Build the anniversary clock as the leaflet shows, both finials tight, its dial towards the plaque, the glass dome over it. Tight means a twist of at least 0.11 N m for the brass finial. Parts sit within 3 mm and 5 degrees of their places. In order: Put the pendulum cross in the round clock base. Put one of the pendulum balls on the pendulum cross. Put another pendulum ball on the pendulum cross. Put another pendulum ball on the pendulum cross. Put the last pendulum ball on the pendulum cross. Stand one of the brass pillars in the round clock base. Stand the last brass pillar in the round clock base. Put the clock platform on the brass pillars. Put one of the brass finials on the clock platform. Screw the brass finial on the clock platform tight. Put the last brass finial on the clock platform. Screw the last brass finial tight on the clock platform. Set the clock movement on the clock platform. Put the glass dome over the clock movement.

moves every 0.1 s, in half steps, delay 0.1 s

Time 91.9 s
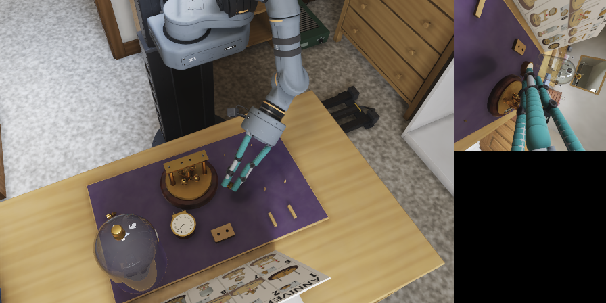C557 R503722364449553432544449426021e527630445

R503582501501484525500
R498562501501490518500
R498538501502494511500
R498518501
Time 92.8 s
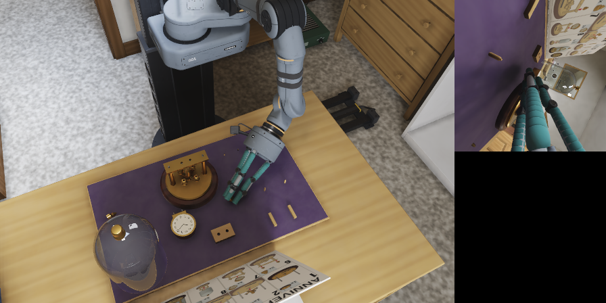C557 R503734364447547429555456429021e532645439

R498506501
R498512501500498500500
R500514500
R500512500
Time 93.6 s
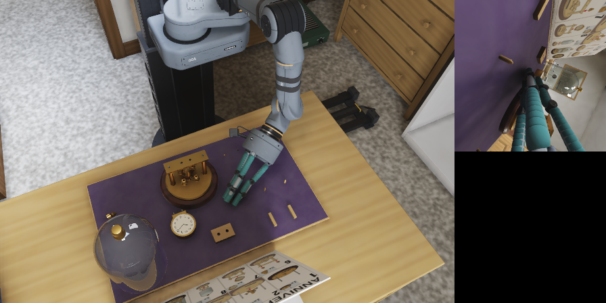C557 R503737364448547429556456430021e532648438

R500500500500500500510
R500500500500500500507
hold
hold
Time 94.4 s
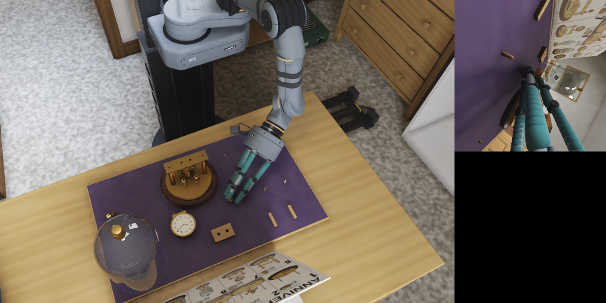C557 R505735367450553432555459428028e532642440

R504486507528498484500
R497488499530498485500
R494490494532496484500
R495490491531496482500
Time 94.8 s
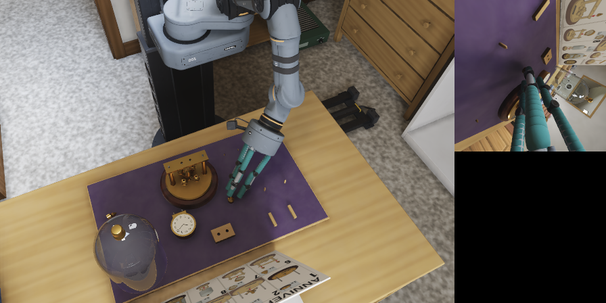C557 R505733368458572444553469421028e525629439

R495490491528496481500
R493490492529496483500
R492490491529496483500
R494492490528496481500
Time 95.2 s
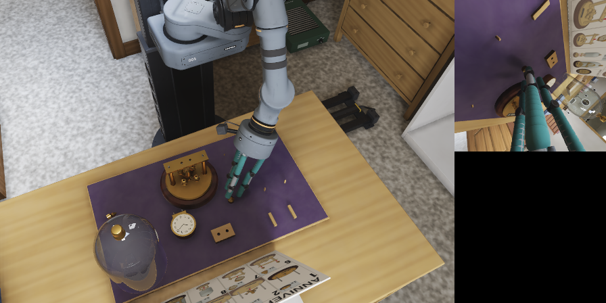C557 R503730366471588463551481416028e516620431

R492494491528496481500
R493494492530494480500
R494498494529494479500
R497502495529494479500
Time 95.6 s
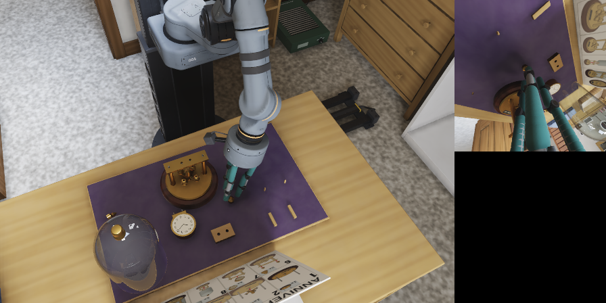C557 R502729365483596479552491415028e504617422

R499508498527494480500
R502518499524496482500
R503522501521496484500
R503518501514496488500
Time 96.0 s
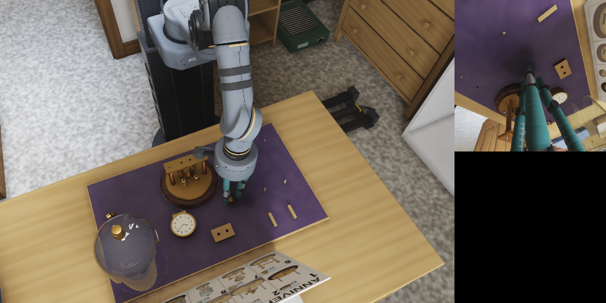C557 R503732365497600497555499416028e496621412

R500510500507498492500
hold
hold
hold
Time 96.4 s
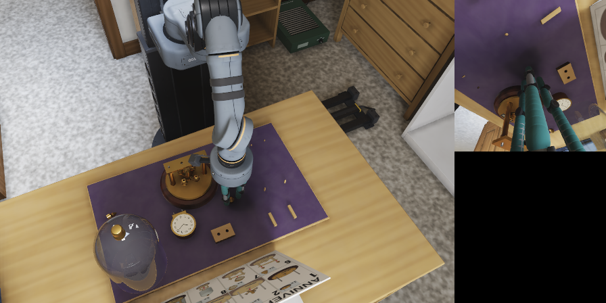C557 R503733365500600500556500417029e494622410

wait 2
R501512502498502501503
R503524501498504501500
R503526501
R503522501
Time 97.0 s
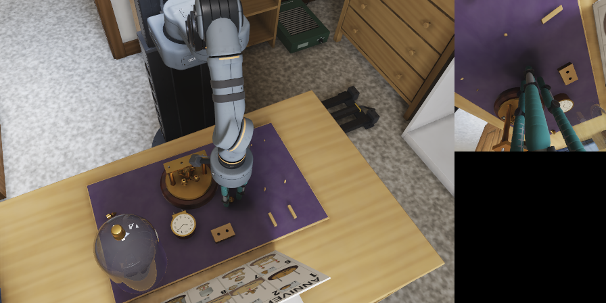C557 R503737365500600499554499416031e495624409

R500512500
hold
hold
R500500500
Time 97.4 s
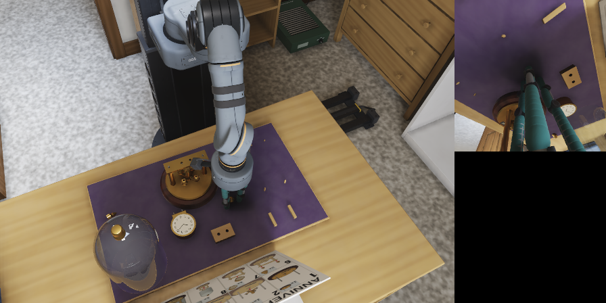C557 R503739365500600499554499416032e495625408

R500500500498500501468
hold
hold
hold
hold
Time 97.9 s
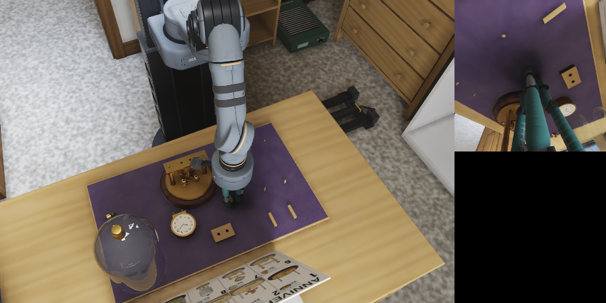C557 R503739365499600498554499416017e495624408

hold
hold
hold
R500498500
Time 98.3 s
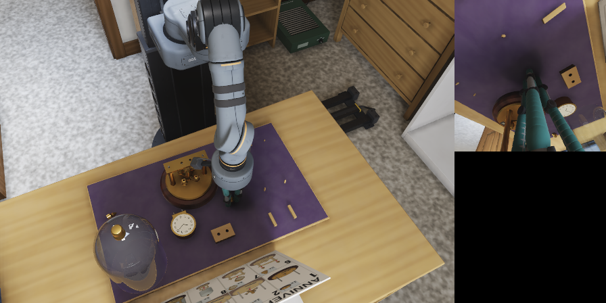C557 R503739365499600498554499416016e495624408

R500482500501498502500
R500462500503494501500
R501438502502490499500
R500420500500486500500
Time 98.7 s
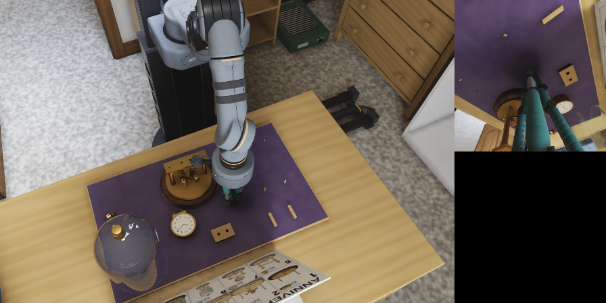C557 R503733365499600499557500418016e494621412

R495410503500486500500
R490412510503484501500
R478422522503482501500
R462432534503482501500
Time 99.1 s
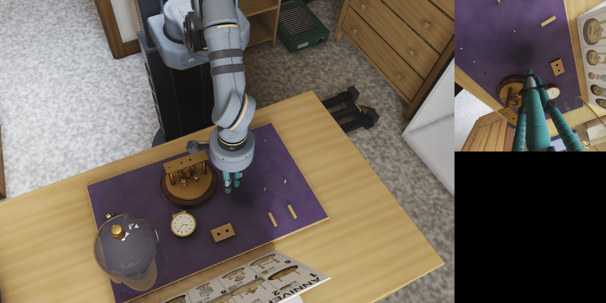C557 R501714366499600499566499425016e491612421

R449450548503482501500
R441468557503482501500
R442482556503484501500
R447492549503486501500
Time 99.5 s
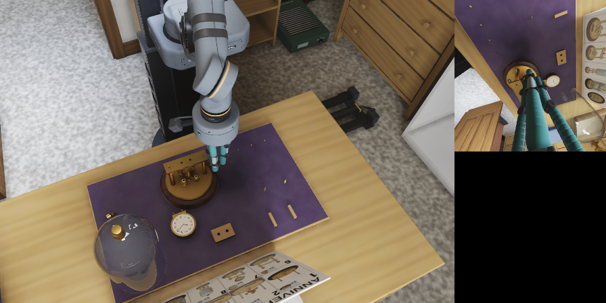C557 R489703378500600498577499436016e483605433

R463504533503490501500e490492522
R484514516503494501500
R497512506
hold
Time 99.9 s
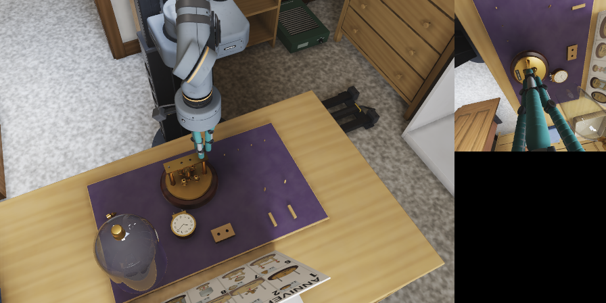C557 R484705383500600500580500440016e481604436

hold
hold
hold
hold
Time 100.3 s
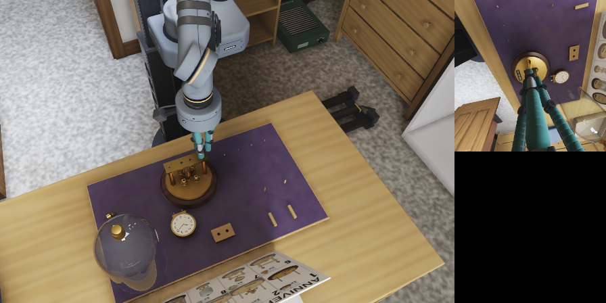C557 R484705383499600500580500440016e482604436

hold
R500504500
R501508497499500498500
R501510497
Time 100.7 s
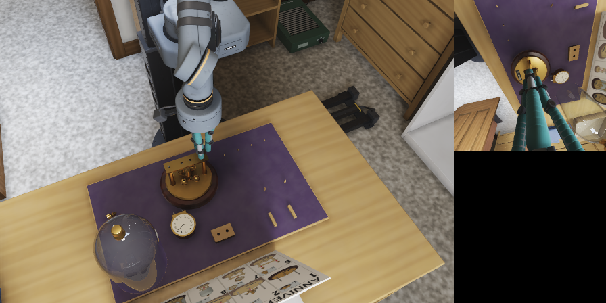C557 R484706383500600499580500440016e481604436

R500510500
R500512500
R500512500
hold
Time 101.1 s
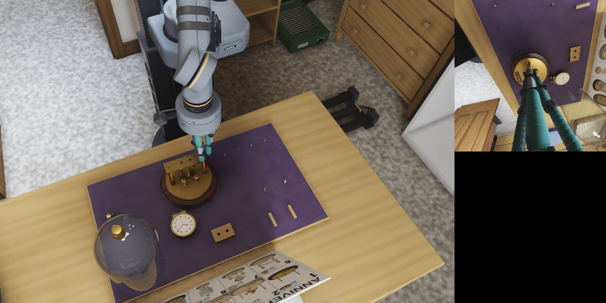C557 R484708383500600499580499440016e481605435

hold
R500504500500514500500
R500504500500536500500
R500504500500566500500
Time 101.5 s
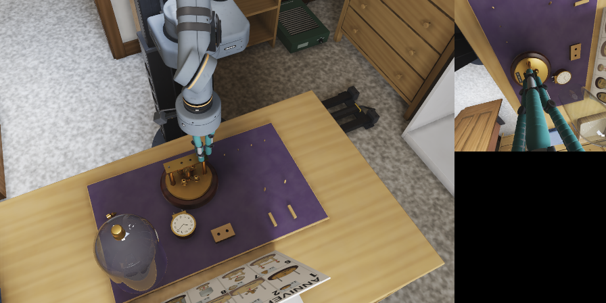C557 R484708383500600499567499426016e482605435

R500504500500592500500
R500504500500606500500
R500504500500608500500
R500504500500608500500
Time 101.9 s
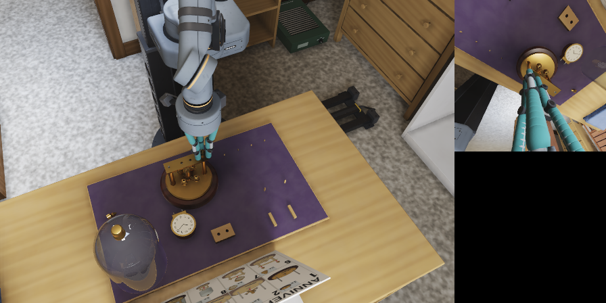C557 R484708383500600499505499400016e484605435

R500504500499608498500
R500504500499608498500
R500504500500608500500
R500504500500608500500
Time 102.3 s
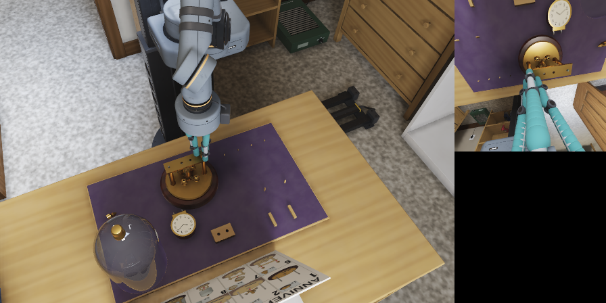C557 R484708383500600499423500436016e486606435

R500504500500608500500
R500504500502608499500
R500504500500608500500
R500504500500610500500
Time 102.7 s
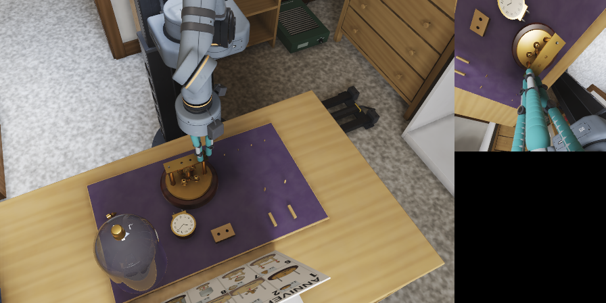C557 R484708383500600499400500502016e488607436

R500504500500608500500
R500502500500608500500
R500502500500608500500
R500502500500608500500
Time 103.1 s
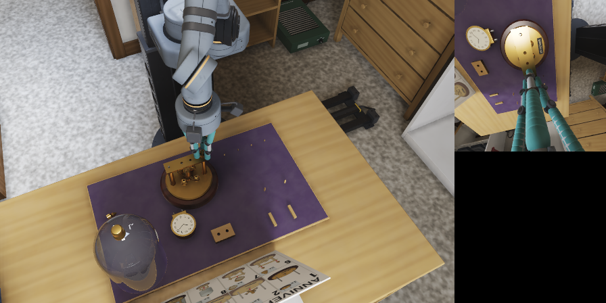C557 R484708383500600499442501581016e490608436

R500502500500606500500
R500502500500608500500
R500502500500608500500
R500502500500606500500
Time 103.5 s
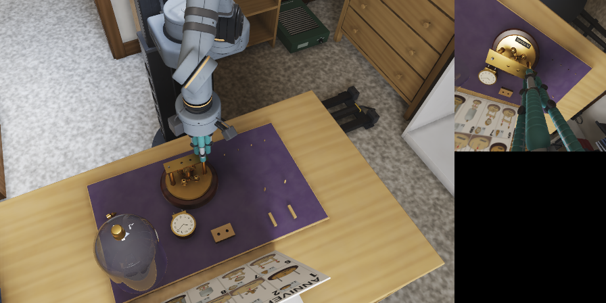C557 R484708383500600499520501598016e491609436

R500502500500606500500
R500502500500606500500
R500502500500606500500
R500502500500608500500
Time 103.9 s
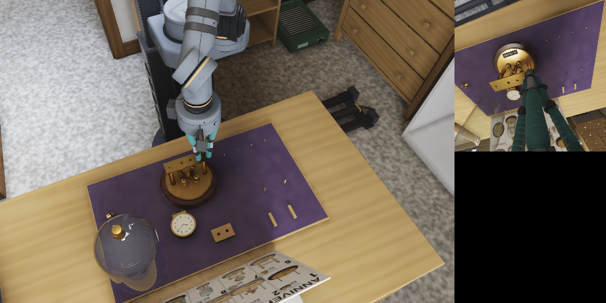C557 R484708383500600499585500553016e492610436

R500502500500604500500
R500502500500590500500
R500502500500572500500
R500502500500540500500
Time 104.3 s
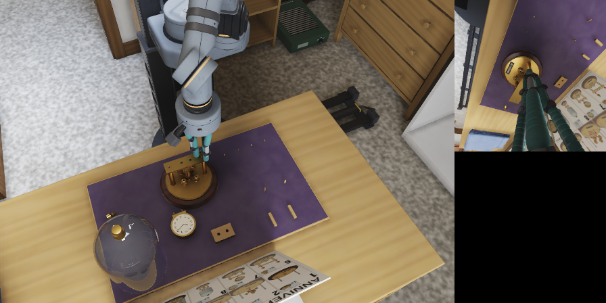C557 R484708383500600499600500493016e493611437

R500502500500512500500
hold
hold
R500502500500498500510
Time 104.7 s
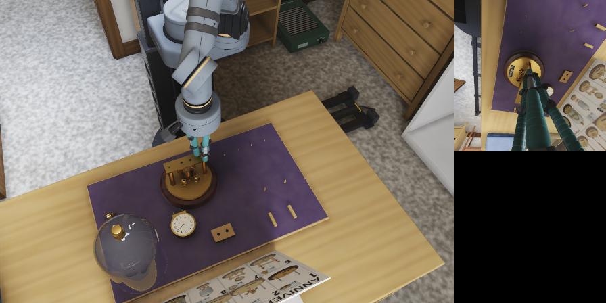C557 R484708383500600499600500491016e493611437

R500502500500498500509
hold
hold
R502500499500492500500
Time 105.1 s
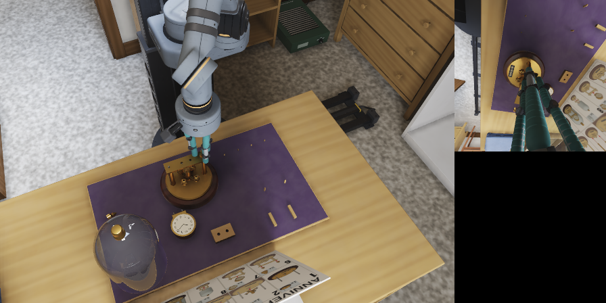C557 R484709383500600500600500492025e493611437

R502500499500476500500
R500500500500452500500
R500500500500424500500
R500500500500406500500e501500502
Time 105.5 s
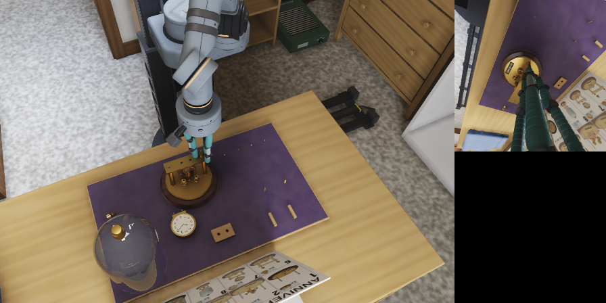C557 R484709383500600500596500528025e492610436

R500500500500402500500
R500500500500400500500
R497500499500400500500
R500500500500400500500
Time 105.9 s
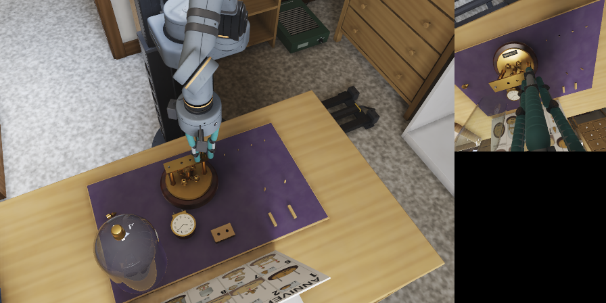C557 R484709383500600499550501586025e492610436

R501500502500400500500
R500500500500402500500
R500500500502402499500
R500500500502402499500
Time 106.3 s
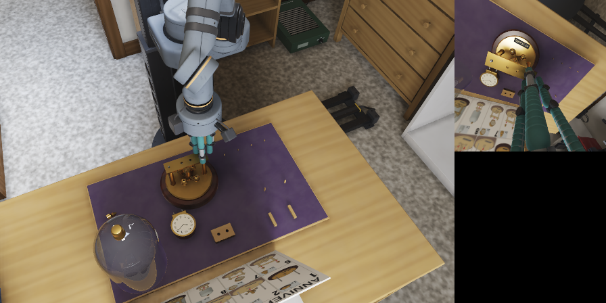C557 R484709383500600499477501597025e491609436

R500500500500400500500
R500500500499400498500
R500500500502400499500
R500500500500402500500
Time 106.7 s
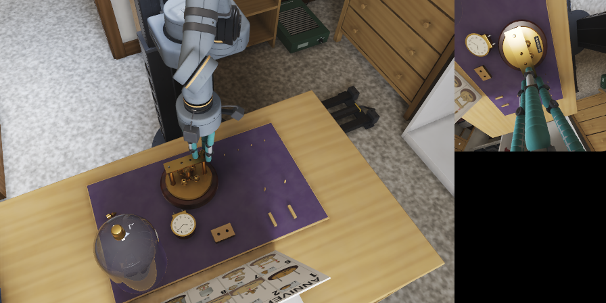C557 R484709383500600499411500546025e490608436

R500500500500402500500
R500500500500400500500
R500500500502400499500
R500500500502402499500
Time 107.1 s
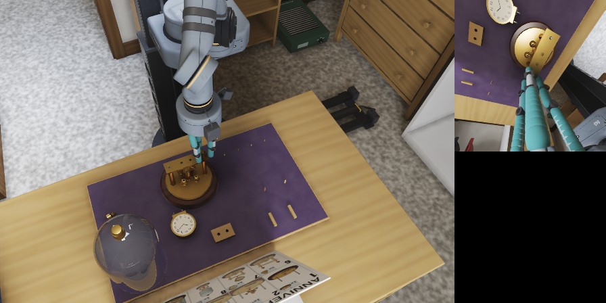C557 R484709383500600499402500481025e488607435

R500500500500400500500e497498499
R500500500500402500500
R500500500500402500500
R497500499500402500500
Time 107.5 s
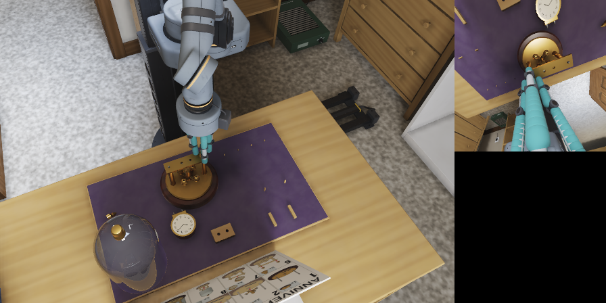C557 R484709383500600499450499413025e486606435

R500500500500400500500
R501500502500408500500
R500500500500420500500
R499500498502446499500
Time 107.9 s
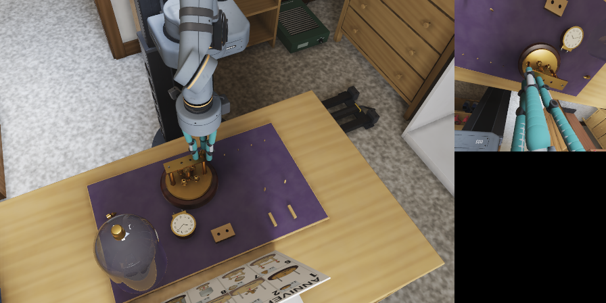C557 R484708383500600499513499401025e484605435

R500500500502476499500
hold
hold
hold
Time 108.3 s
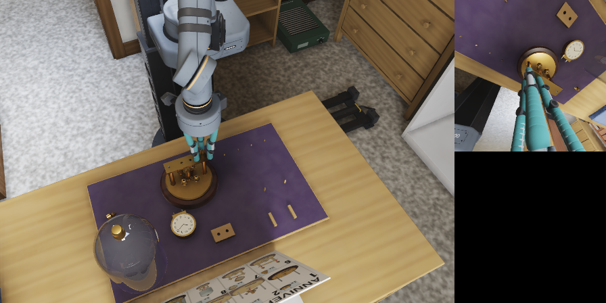C557 R484708383500600500518500402025e483605435

R500500500500500500474
hold
hold
hold
hold
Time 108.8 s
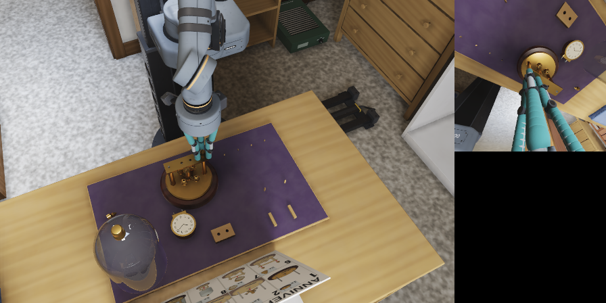C557 R484708383500600500519499402017e483605435

hold
hold
hold
R500502500500508500500
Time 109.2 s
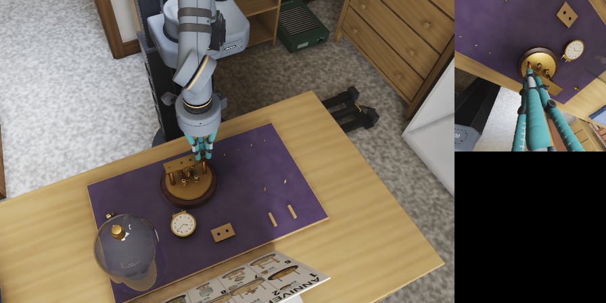C557 R484708383500600500519499402016e483605435

R500502500500524500500
R500502500500550500500
R500502500500578500500
R500502500500596500500
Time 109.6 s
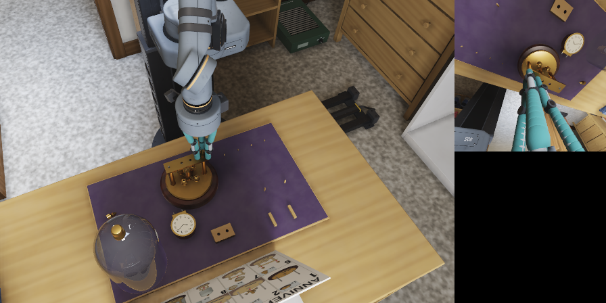C557 R484708383500600499482499402016e485605435

R500502500500602500500
R500502500500602500500
R500502500500604500500
R500502500500602500500
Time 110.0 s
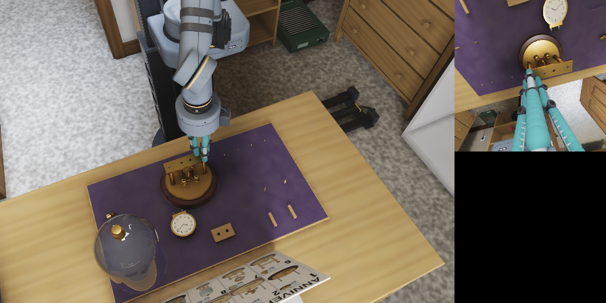C557 R484708383500600499418500443016e487606435

R500502500500602500500
R500502500500604500500
R500502500500604500500
R500502500500602500500
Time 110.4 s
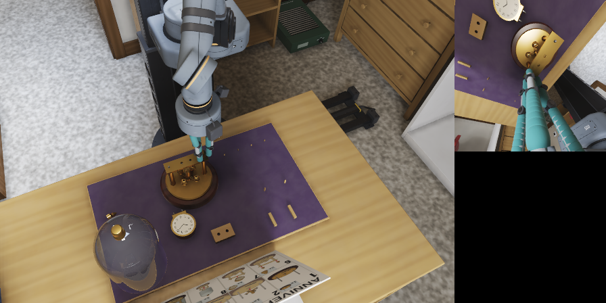C557 R484709383500600499400500508016e488607435

R500502500500602500500
R500502500500602500500
R500502500500602500500
R500502500500602500500
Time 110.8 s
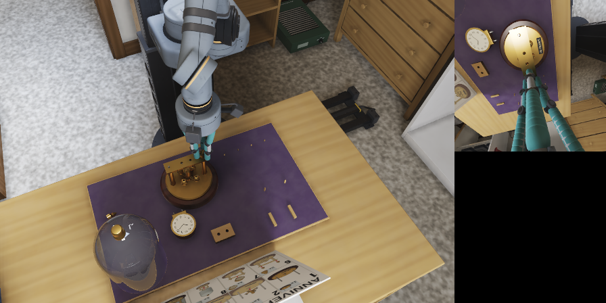C557 R484709383500600499435501576016e490608436

R500502500500602500500e511510503
R500502500500602500500
R500502500500602500500
R500502500500602500500
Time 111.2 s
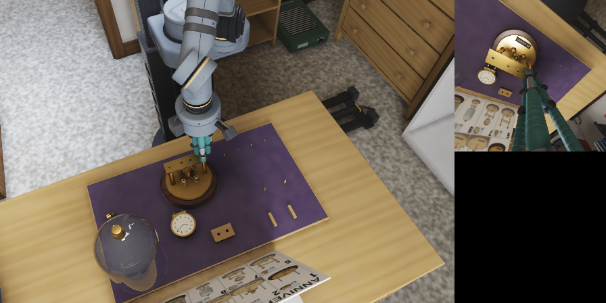C557 R484709383500600499508501600016e492609436

R500502500500600500500
R500502500500602500500
R502502499500602500500
R502502499500602500500
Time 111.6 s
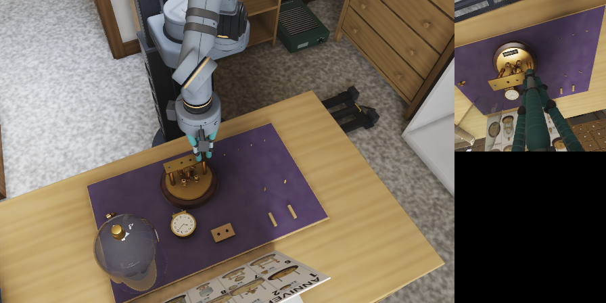C557 R484709383500600499576500565016e492610437

R500500500500602500500
R500500500500594500500
R500500500500580500500
R500500500500554500500
